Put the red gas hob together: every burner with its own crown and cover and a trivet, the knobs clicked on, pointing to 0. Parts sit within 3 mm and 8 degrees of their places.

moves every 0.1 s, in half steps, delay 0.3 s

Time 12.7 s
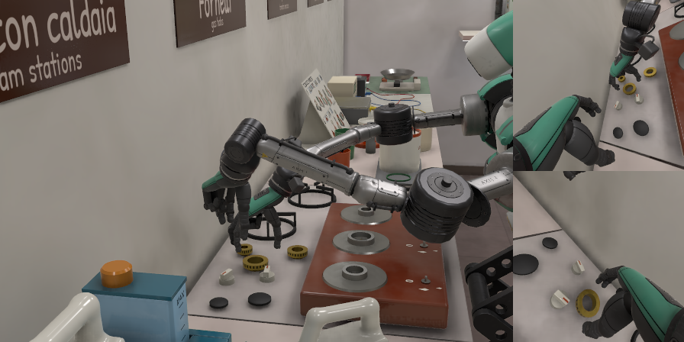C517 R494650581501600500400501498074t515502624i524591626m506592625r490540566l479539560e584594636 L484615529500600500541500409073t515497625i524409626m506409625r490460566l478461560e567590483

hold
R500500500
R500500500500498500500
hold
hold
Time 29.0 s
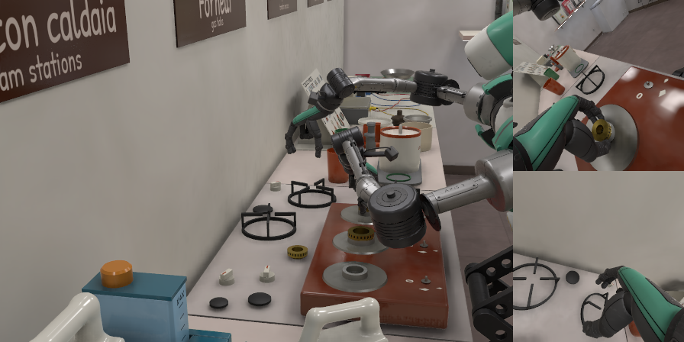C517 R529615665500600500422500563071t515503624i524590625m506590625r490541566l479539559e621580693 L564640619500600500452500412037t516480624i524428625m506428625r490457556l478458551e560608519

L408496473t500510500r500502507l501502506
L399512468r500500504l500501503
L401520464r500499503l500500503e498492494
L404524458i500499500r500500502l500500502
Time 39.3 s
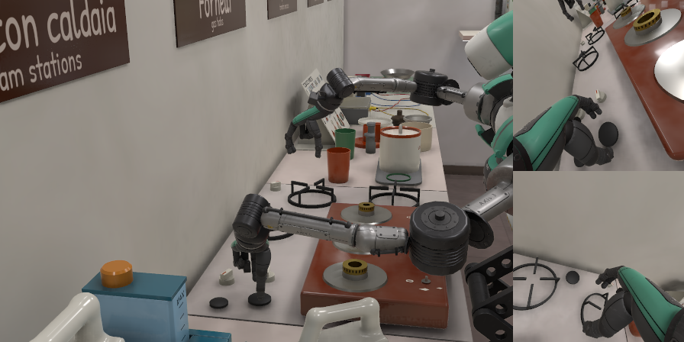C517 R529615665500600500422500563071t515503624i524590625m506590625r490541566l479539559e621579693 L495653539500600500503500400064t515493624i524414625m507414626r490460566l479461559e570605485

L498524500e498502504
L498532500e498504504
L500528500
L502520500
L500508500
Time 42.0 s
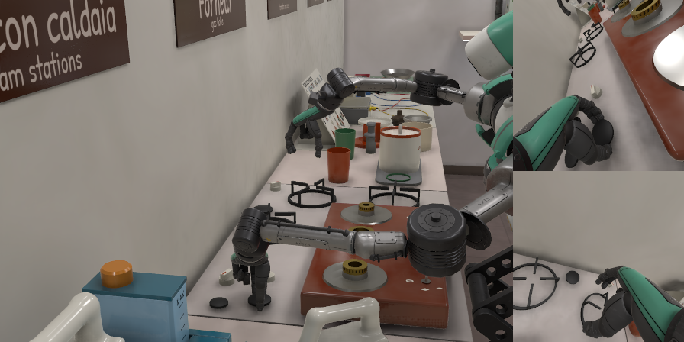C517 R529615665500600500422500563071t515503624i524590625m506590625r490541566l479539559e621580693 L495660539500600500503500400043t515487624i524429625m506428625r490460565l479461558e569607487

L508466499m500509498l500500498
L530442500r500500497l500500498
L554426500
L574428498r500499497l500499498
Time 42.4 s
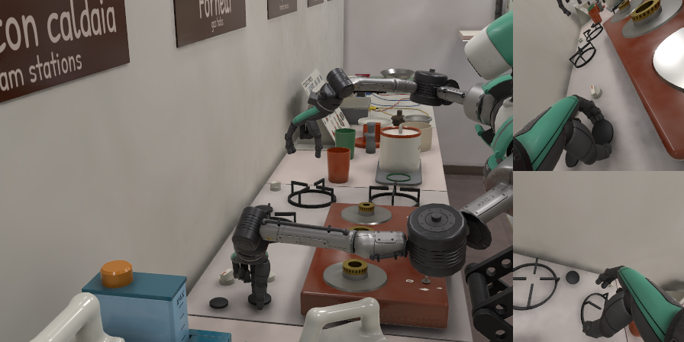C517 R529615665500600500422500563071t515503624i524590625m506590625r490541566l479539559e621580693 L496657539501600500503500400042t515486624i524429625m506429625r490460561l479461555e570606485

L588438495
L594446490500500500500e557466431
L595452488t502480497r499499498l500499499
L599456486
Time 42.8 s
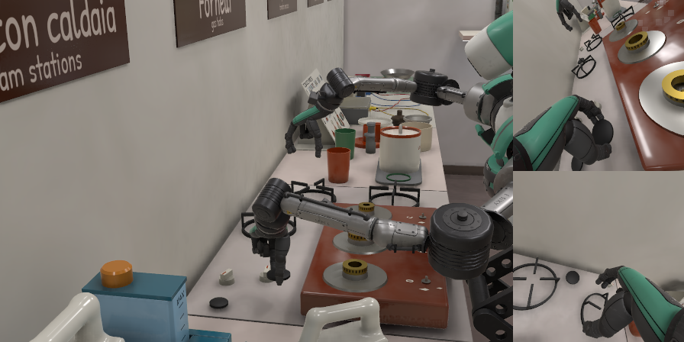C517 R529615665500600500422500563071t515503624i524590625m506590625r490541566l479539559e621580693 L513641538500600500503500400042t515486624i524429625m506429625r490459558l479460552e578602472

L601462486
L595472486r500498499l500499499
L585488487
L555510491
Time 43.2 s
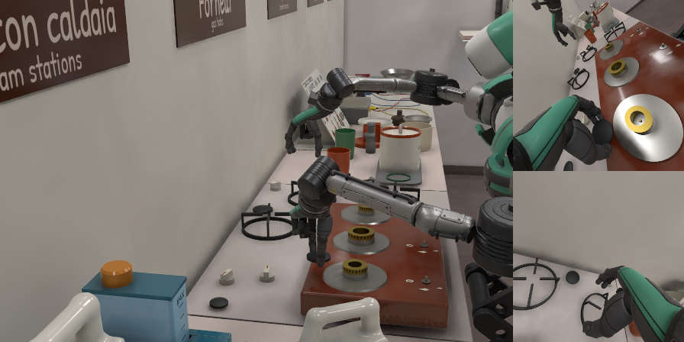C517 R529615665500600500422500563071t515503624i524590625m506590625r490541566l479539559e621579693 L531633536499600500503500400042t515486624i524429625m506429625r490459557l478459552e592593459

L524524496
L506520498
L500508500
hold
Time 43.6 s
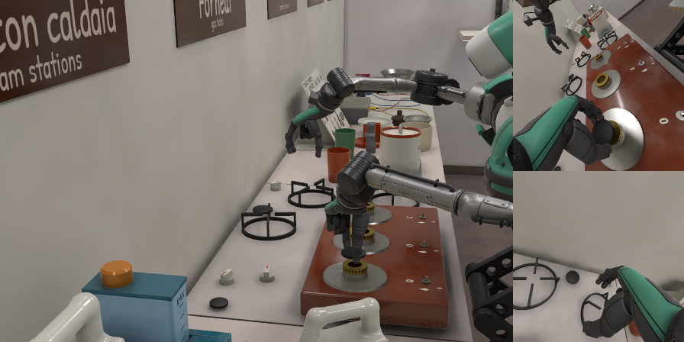C517 R529615665500600500422500563071t515503624i524590625m506590625r490541566l479539559e621579693 L544635534500600500503500400042t515486624i524429625m506429625r490457556l478458551e602587454

hold
hold
hold
hold
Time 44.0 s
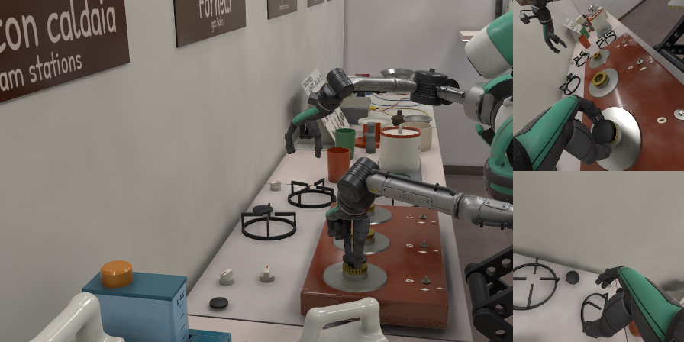C517 R529615665500600500422500563071t515503624i524590625m506590625r490541566l479539559e621579693 L544635534500600500503500400042t515486624i524429625m506429625r490457556l478458551e602587454

L502502504
L505506508
L504510506
L502512502
L500512500
L500510500
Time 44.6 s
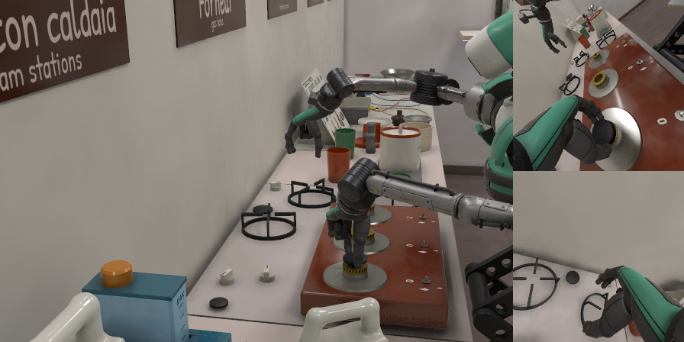C517 R529615665500600500422500563071t515503624i524590625m506590625r490541566l479539559e621579693 L544637535500600500503500400042t515486624i524429625m506429625r490457556l478458551e602587454

hold
L502502500
hold
hold
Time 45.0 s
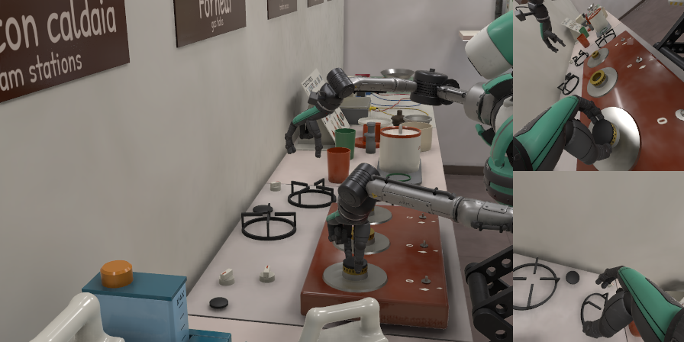C517 R529615665500600500422500563071t515503624i524590625m506590625r490541566l479539559e621579693 L544639536500600500503500400042t515486624i524429625m506429625r490457556l478458551e601588454

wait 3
Lt501490499i499505499m500504499
L500500500t500499500i500501500m500501500
Lt500501500i500499500m500499500
L500496500t500501500i500498500m500498500
L498482498t500501500i500497500m500497500
L488468499500496500500t500502500i500497500m500497500
L454472502500490500500t500507500i500489500m500489500r500501504l500501503
L418488503500482500500t500505500i500489500m500489500
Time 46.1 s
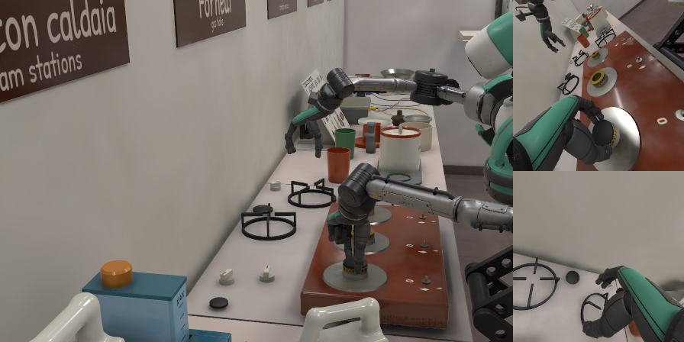C517 R529615665500600500422500563071t515503624i524590625m506590625r490541566l479539559e621579693 L544637535500600500503500400047t515488624i524427626m506427626r490457556l478458551e601588454

L398506502500478500500t500502500r500502507l501502506
L392516503500476500500t500498500l500501503e443530539
L392520503500476502500r500499503l500500503
L394520503500476502500r500500502l500500502
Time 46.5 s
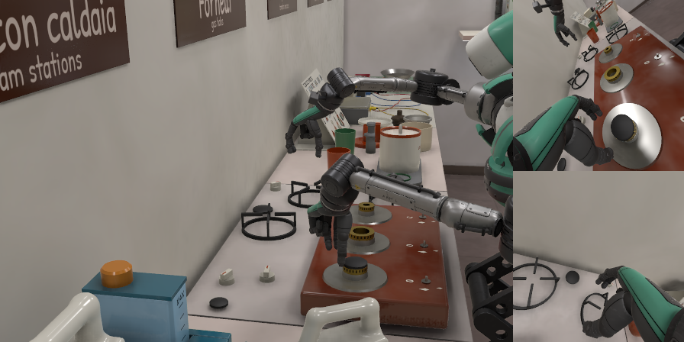C517 R529615665500600500422500563071t515503624i524590625m506590625r490541566l479539559e621579693 L529634536501600500514500401063t515493624i524416626m506416626r490459560l478459554e593593459

L394524503500476502500r500500502
L392524503500476502500
L392524503498476502500l501500501
L394526503498478502500r500501501
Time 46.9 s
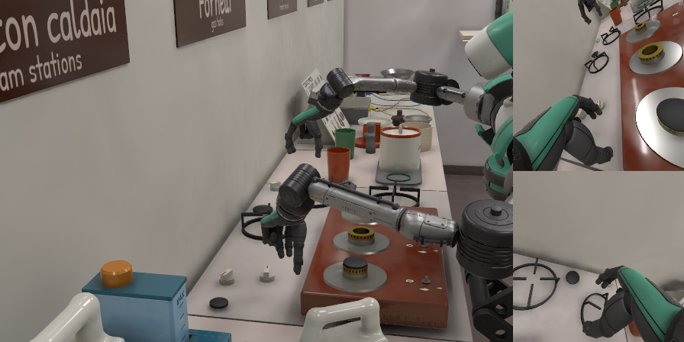C517 R529615665500600500422500563071t515503624i524590625m506590625r490541566l479539559e621579693 L506639536501600501531500405061t515491624i524415626m506415625r490459564l478460558e581599469

L398534504500478502500
L406540504500480502500l500501501e454500578
L438542501498486502500
L470538500
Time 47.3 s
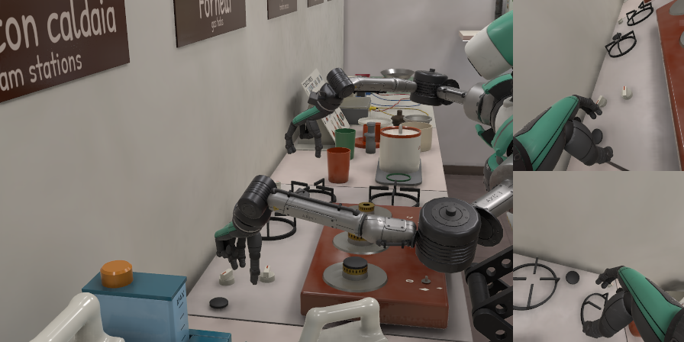C517 R529615665500600500422500563071t515503624i524590625m506590625r490541566l479539559e621579693 L483645536501600501546500411061t515491624i524415626m506415625r490460566l479460559e569602485

L492524499
L498508498500498502500
L500500498500498502500
hold
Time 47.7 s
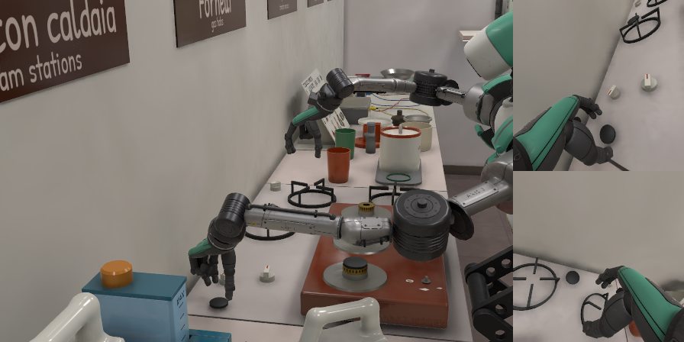C517 R529615665500600500422500563071t515503624i524590625m506590625r490541566l479539559e621580693 L474653536501600500552500414061t515491624i524415626m506415625r490460566l478461559e564603494

hold
hold
hold
L500506500t500499500m500501500
L498512498t500494500i500502500m500503500r500500499
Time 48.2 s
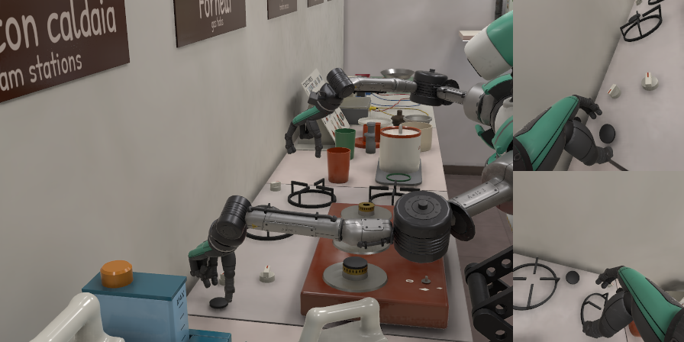C517 R529615665500600500422500563071t515503624i524590625m506590625r490541566l479539559e621580693 L474653536500600500552500415061t515491624i524415626m506415625r490460566l478461559e565603493

L498524498t500498500m500502500r500499500
L498532498t500496500m500502500
L498528500t501490499i499506500m500505499r500500498l500500498
L500516500t500498500i500501500m500501500r500501500l501500500
L502508502t500502500i500501500m500501500r500500501
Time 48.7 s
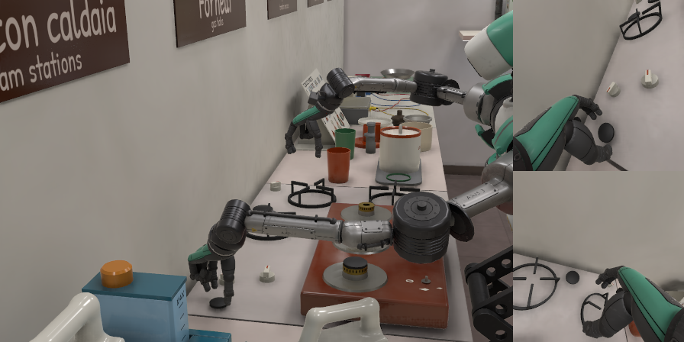C517 R529615665500600500422500563071t515503624i524590625m506590625r490541566l479539559e621580693 L474657536500600500552500415056t515488624i524417626m506417626r490460566l478461559e565605495

Lm500499500l500500501
Lt500506500
Lt500506500
Lt500499500i500503500m500503500
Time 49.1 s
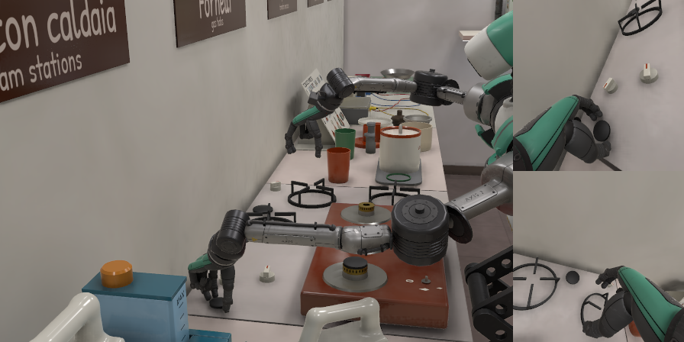C517 R529615665500600500422500563071t515503624i524590625m506590625r490541566l479539559e621580693 L474660536500600500552500415050t515484624i524419626m506419625r490460566l479461559e565606495

Lt500496500i500505500m500505500
Li500505500
Lt500496500i500505500m500505500
Lt500496500i500506500m500505500
Lt500496500i500506500
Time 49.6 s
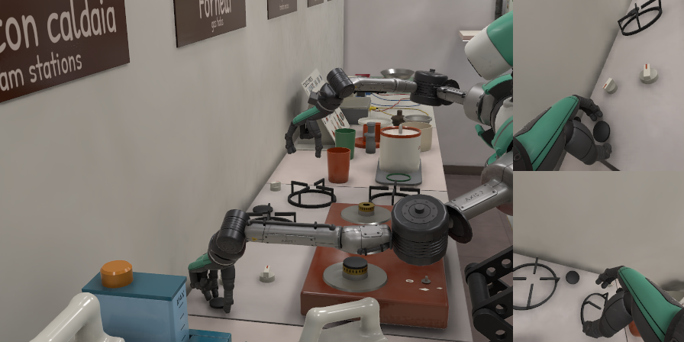C517 R529615665500600500422500563071t515503624i524590625m506590625r490541566l479539559e621580693 L474660536500600500552500415048t515485624i524422626m506422625r490459566l478461559e565606495

Lt500495500i500506500m500505500
Li500506500m500505500
L500504498t500495500i500506500
Lt500495500i500506500m500505500
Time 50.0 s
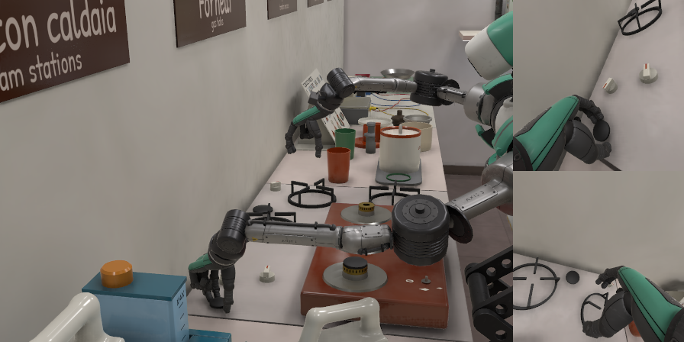C517 R529615665500600500422500563071t515503624i524590625m506590625r490541566l479539559e621580693 L474660536500600500552500415040t515483624i524429626m506428625r490459566l478461559e565606495

Lt500499500i500507500m500500501
Lt500495499i499503499m500502499r500500499
Lt501488498i499505498m500504498r500500497l501499498
Lt501481496i499508497m500507497
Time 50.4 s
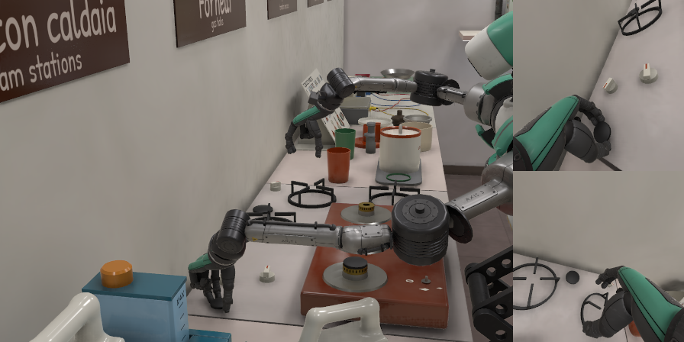C517 R529615665500600500422500563071t515503624i524590625m506590625r490541566l479539559e621580693 L474660536500600500552500415035t515482625i524433626m506432625r490459566l478461559e564606495

L502502500t502481496r500500497l501499497
L504488504t501481496i499509497m499508497r500500497
L511472511r500500497l500500498
L532458529500498500500t502482497r500500497l500500498
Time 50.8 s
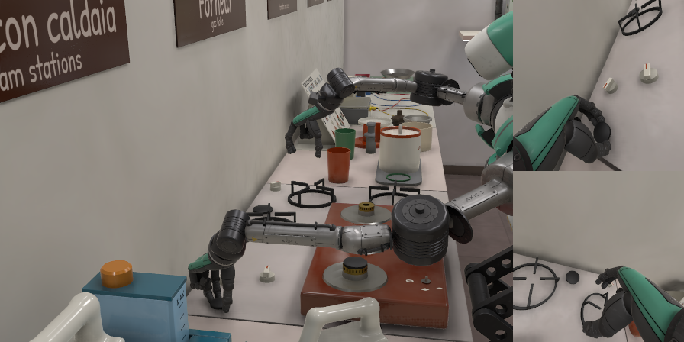C517 R529615665500600500422500563071t515503624i524590625m506590625r490541566l479539559e621580693 L474660536500600500552500415032t515481624i524435626m507433625r490459564l479460558e565606495

L558456549500494500500i498509498m500508498r500500497l500500498
L573464562500494500500e526490448
L576472566500494500500r500499497l500499498
L576476568500494500500
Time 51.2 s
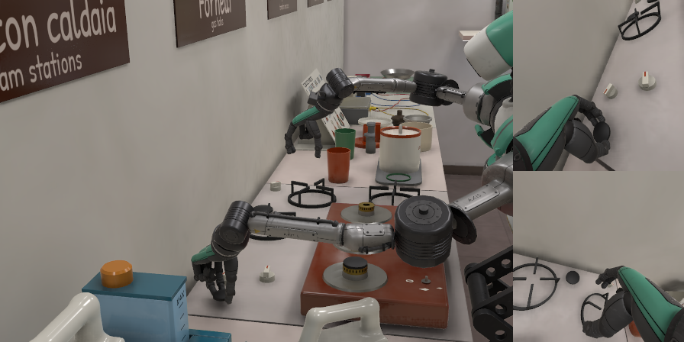C517 R529615665500600500422500563071t515503624i524590625m506590625r490541566l479539559e621580693 L479654541500600500553500415032t515481624i524435625m506433625r490459560l479460555e568605488

L576478570500494500500
L578478570502494498500i498510497r499499498l500499498
L578478568502494498500
L576476568500494500500
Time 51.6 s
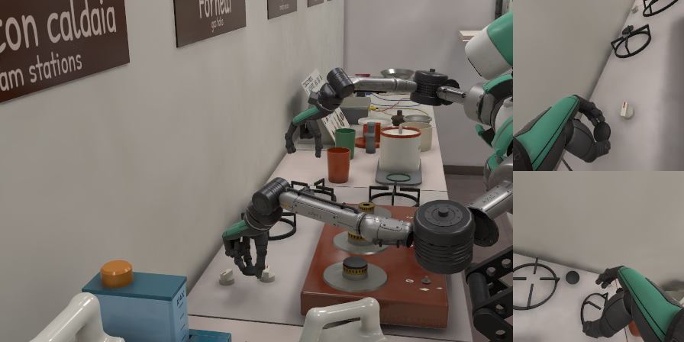C517 R529615665500600500422500563071t515503624i524590625m506590625r490541566l479539559e621579693 L497648557499600499558500419032t515480624i524434626m506433625r490459557l478459553e572603481

L576476568500494500500
L578478570500494498500e487496517
L578478568500494498500
L576476568500494500500
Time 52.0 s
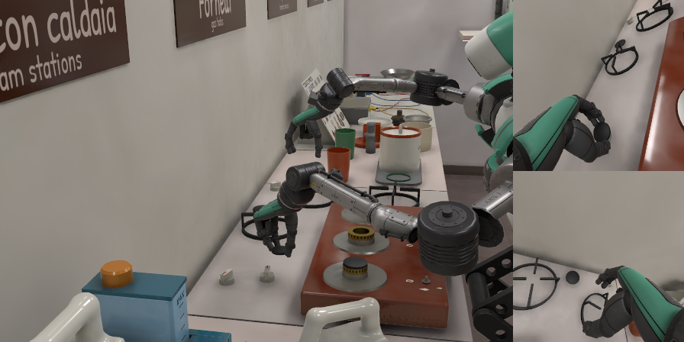C517 R529615665500600500422500563071t515503624i524590625m506590625r490541566l479539559e621579693 L511643570499600500561500421032t515480624i523434626m506433625r490458556l478458551e571603481

L576478568500494498500
L576478568500494498500
L578478570502494500500
L578478570502494500500
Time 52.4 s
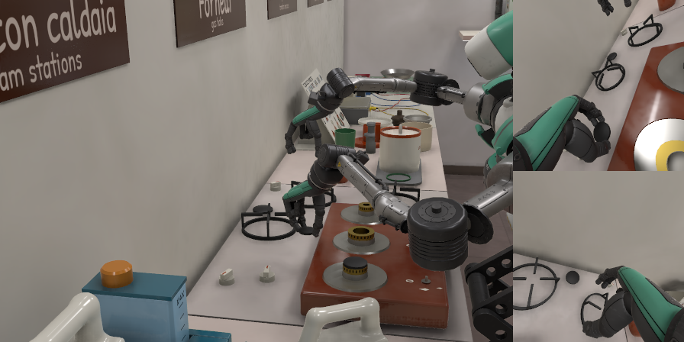C517 R529615665500600500422500563071t515503624i524590625m506590625r490541566l479539559e621579693 L528639585499600500565500424032t515481624i523434626m506433625r490458556l478458551e567604488

L578478568500494498500e476494570
L578478568500494498500
L576478568500494500500
L576488568500494500500
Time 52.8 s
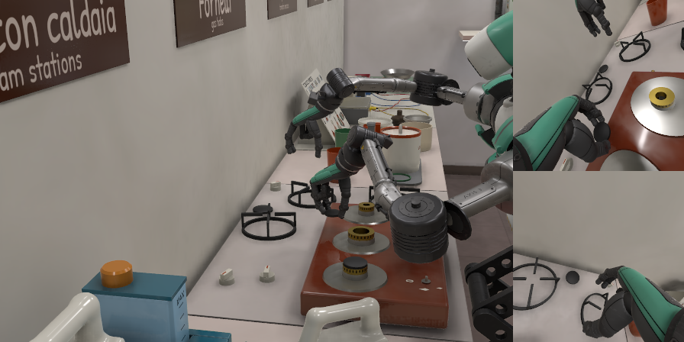C517 R529615665500600500422500563071t515503624i524590625m506590625r490541566l479539559e621579693 L544634601500600500568500427032t515481624i523434626m506433625r490458556l478458551e562604501

L569500563500494500500
L545516540
L522524518
L506520504
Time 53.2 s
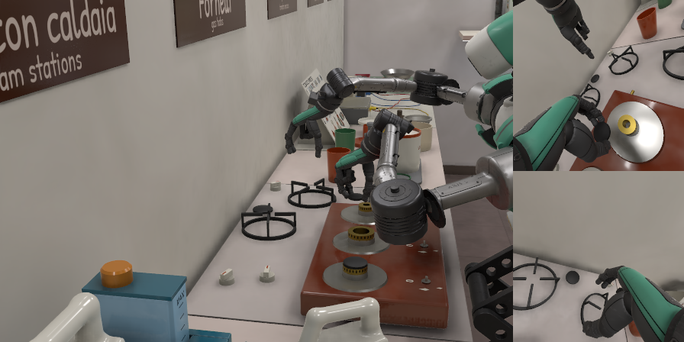C517 R529615665500600500422500563071t515503624i524590625m506590625r490541566l479539559e621579693 L560631616500600500572500430032t515481624i523434626m506433625r490458556l478458551e559604519

hold
hold
hold
Lt501482496i499510497r500499500
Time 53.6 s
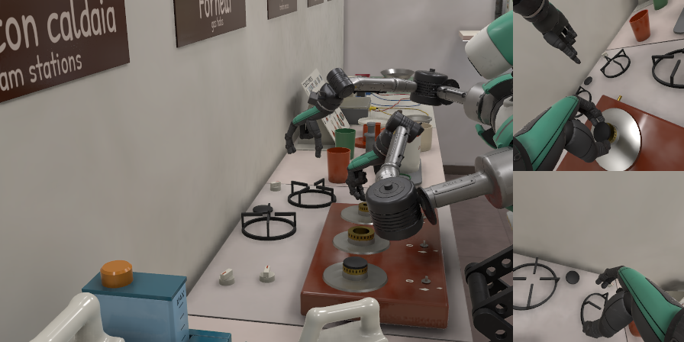C517 R529615665500600500422500563071t515503624i524590625m506590625r490541566l479539559e621579693 L564635619500600500572500431032t515481624i523434626m506433625r490458556l478458551e560606522

hold
hold
L500502504
L500508506
L500512506
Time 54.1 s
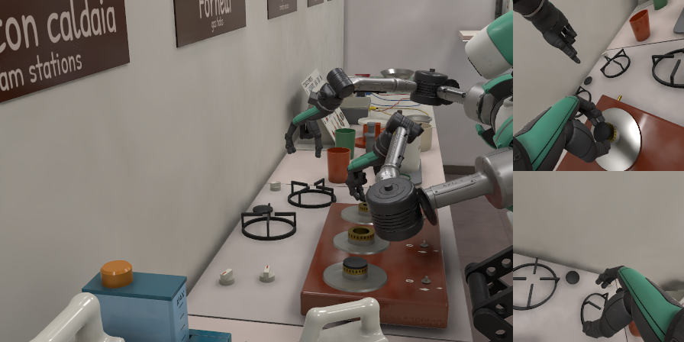C517 R529615665500600500422500563071t515503624i524590625m506590625r490541566l479539559e621579693 L564635619500600500572500431032t515481624i524435626m506433625r490457556l478458551e560606522

L500514502
L500514500
L500512500
hold
